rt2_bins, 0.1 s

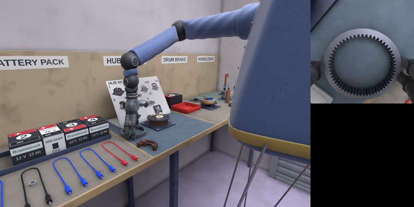R 675 -49 22, 1 0 -100, -50 87 0, 128, tips 0 -76 177, 15 74 179, -15 74 178. Base. Camera 89 565 386, 56 -79 -25, -82 -58 -2

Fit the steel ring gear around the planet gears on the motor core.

0 128 128 132 128 128 128 66 128 128 127 128 128 128 128 128 128 128 128 128
